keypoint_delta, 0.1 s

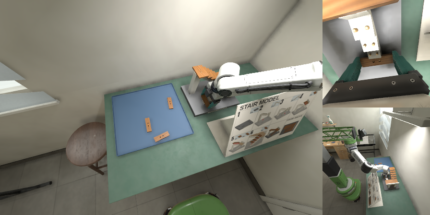R 276 560 374, -2 100 9, 28 9 -96, 83. Base. Head -17 60. Camera 611, 0 87 50, 100 0 0

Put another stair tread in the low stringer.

R500500499497500511503502490
